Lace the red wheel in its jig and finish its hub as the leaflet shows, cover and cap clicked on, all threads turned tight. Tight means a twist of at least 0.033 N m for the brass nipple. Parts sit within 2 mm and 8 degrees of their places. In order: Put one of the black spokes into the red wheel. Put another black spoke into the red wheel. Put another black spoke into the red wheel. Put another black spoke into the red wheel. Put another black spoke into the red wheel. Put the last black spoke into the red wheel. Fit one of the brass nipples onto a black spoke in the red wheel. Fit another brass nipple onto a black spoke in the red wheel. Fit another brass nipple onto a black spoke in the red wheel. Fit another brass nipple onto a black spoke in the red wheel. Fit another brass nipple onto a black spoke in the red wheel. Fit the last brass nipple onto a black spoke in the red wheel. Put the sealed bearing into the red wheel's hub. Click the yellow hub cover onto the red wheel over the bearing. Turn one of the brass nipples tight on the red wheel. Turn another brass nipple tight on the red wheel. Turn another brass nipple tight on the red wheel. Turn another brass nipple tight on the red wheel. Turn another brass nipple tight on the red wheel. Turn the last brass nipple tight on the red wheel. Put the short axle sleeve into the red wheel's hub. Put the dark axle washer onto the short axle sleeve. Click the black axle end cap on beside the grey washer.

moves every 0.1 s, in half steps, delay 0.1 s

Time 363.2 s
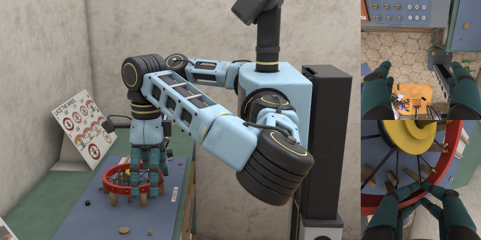C517 R478648571504585553478449583000t518492630i519508630m481506629r481494629e500558604 L484586430500600500507500600112t519566631i519434631m481434631r481566631e538560384

R496494514432476465500t500508497i500484492m500488494r500512494
R495496516431476464500t500509496i500481490m500485492r500515492
R495498516430476466500t500511495i500479489m500483491r500517491
R493500515431476467500t500512494i500477487m500481489r500519489
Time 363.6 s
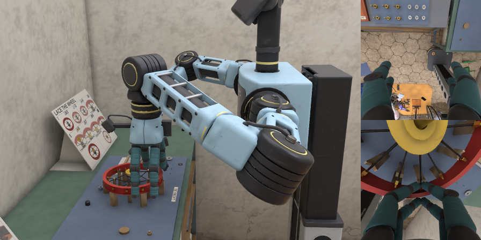C517 R477647573519597517459492591000t518493630i519508630m481505629r481494629e511560618 L484586430500600500507500600112t519566631i519434631m481434631r481566631e538560384

R493502515430476468500t501513493i500477486m500480488r500520488
R494504513429476470500
R493506512429476470500
R493508512428476472500
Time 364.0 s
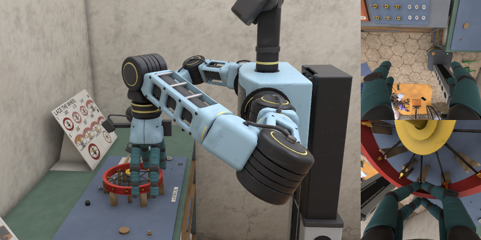C517 R477648574535593486450531581000t519493629i519507630m481505629r481495629e515565622 L484586430500600500507500600112t519566631i519434631m481434631r481566631e538560384

R495508508433478475500
R496506507444482480500
R498504503462488486500
R500502500
